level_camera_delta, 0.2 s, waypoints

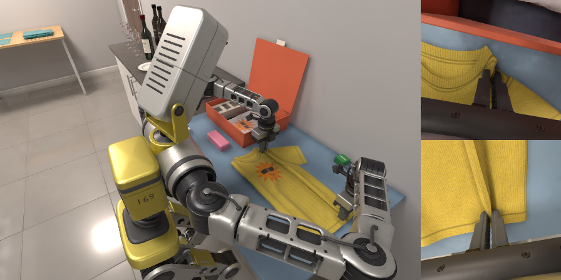R 402 672 422, 0 100 0, 86 0 51, 5. L 202 672 750, 1 100 0, 86 -1 51, 5. Base. Camera 687, -3 63 78, 100 4 0

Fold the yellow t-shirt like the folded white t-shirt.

R498502498500500501502 L499502501500500501501 B500500500
